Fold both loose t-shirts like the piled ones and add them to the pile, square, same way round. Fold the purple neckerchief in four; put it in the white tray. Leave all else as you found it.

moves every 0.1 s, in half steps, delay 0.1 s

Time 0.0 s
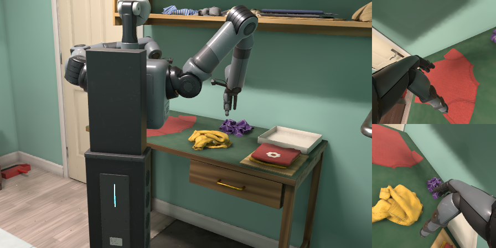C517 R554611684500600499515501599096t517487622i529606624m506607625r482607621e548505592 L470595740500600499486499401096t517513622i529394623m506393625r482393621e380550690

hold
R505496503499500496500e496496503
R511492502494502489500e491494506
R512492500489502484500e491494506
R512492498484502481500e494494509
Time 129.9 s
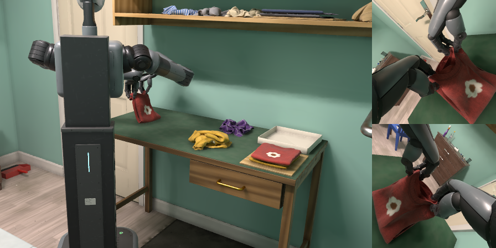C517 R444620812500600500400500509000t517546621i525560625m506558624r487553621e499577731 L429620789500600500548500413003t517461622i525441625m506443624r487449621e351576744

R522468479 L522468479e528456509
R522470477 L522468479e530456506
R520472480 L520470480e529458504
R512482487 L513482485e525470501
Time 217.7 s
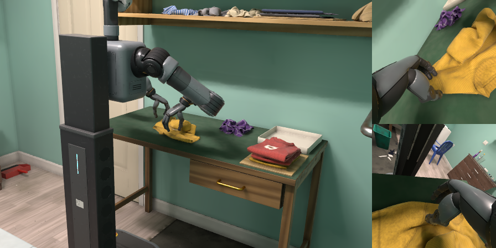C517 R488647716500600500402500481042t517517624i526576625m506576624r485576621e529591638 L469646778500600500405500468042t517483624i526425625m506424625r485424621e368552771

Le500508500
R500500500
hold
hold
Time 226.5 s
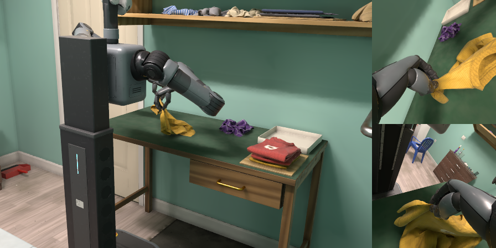C517 R472620722493600500400493503000t517543621i524557624m506557624r487552621e530593644 L466620786504600506401505485000t517456621i524442624m506443624r487448621e363530767

R470466514501510504500 L489468516504506497500e493466487
R465470517501512506500 L487470517504506499500
R464472522501512506500 L485472519504506499500e492478489
R464476522501512504500 L485476519506504499500e484490491
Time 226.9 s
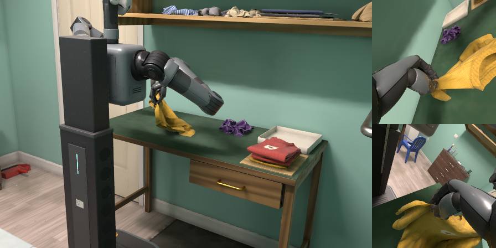C517 R465613726490599501401490512000t517543621i524557624m506557624r487552621e530593648 L464613790506599509401507490000t517456621i524442624m506443624r487448621e362522765

R462478524501512504500 L486478521506504499500e482498493
R460478524501512504500 L484480522504506499500e480500494
R460478526503512504500 L484480522504506497500e485500495
R460480524503510505500 L484480522504504497500e486494493
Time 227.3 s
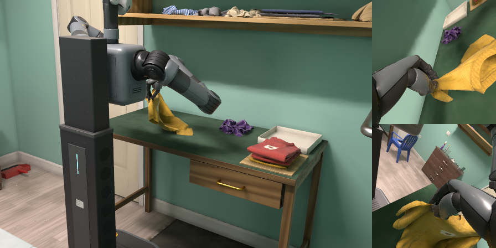C517 R457608731488599503403487520000t517543621i524557624m506557624r487552621e528593654 L461609795508599512401508494000t517456621i524442624m506443624r487448621e359521763

R462480524501510506500 L486478523504504499500
R462480524501512504500 L486478523504504499500
R460480524503512504500 L486478523506504499500
R460478524503512504500 L484480522506504499500
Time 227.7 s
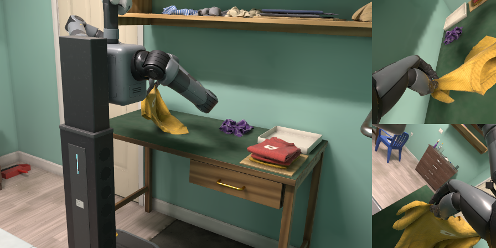C517 R449604737485599505405484528000t517544621i524557624m506557624r487552621e525594661 L458604800509598515401510497000t517456621i524442624m506443624r487448621e356520762

R460478524501512506500 L484480522504506497500
R460480526501512506500 L484480524504506497500
R460482524501512504500 L484482524504504499500
R460482526503512504500 L482482524504504499500
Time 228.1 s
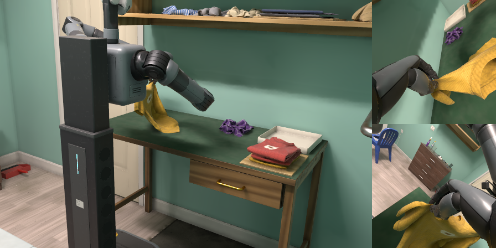C517 R440600742482598507409481536000t517544621i524557624m506557624r487552621e521594667 L455600805512598518401512501000t517456621i524442624m506443624r487448621e352522761

R458484527503512505500 L480486522504504499500
R456488527503510504500 L480490520504504497500
R456492527503508504500 L478492521504502497500
R457496529503508504500 L476496523504502499500
